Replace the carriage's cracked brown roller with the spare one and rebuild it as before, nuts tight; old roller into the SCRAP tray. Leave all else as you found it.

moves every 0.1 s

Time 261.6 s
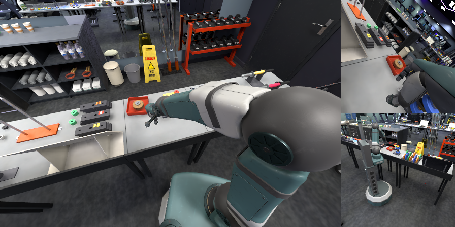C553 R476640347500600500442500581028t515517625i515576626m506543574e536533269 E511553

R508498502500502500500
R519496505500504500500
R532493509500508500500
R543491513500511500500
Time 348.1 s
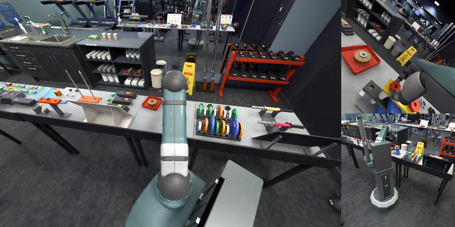C546 R500665452491600501512500599012t514528624i515566625m507545563e504565348 E448546

R502500498502513510500t505528489
R502500498502513510500
R502500498503513510500
R502500498503512509500
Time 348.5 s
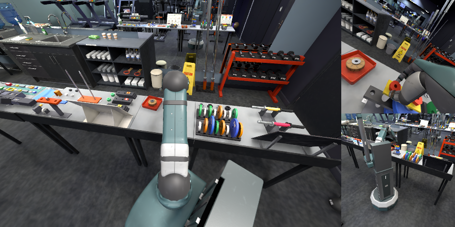C546 R500666452478597508531500595012t515528624i515566625m507545563e504564347 E448546

R501500498502508506500
hold
hold
R501500498501505504500
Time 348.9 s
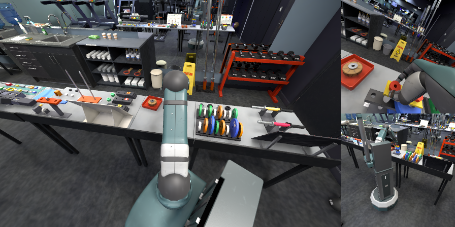C546 R500666451473596511538500593012t515528624i515566625m507545563e505563347 E448546

R501500498503509508500
R501500497505511510500
R501501497506512510500
R501501497507512511500
